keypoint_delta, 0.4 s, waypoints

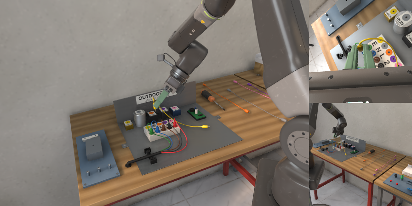R -28 398 763, -65 75 -15, 9 27 96, 11. Base. Camera 1333, -4 46 89, 100 10 0

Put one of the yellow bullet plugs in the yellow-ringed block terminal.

R461566552507500488490486467 B500500500
